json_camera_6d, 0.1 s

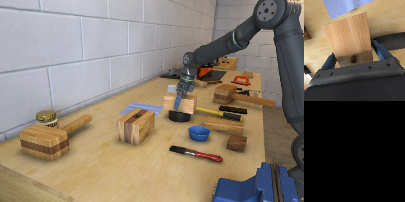R 139 11 1072, -22 90 37, 38 -28 88, 104. Camera 1318, 3 -95 -31
{"arm": {"position": [0.139, 0.011, 1.072], "rotation": [-0.899, -0.337, 0.280, 0.378, -0.275, 0.884], "gripper": 0.104}}

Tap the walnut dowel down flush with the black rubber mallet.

{"arm": {"position": [0.144, -0.006, 1.064], "rotation": [-0.899, -0.336, 0.280, 0.378, -0.275, 0.884], "gripper": 0.104}}
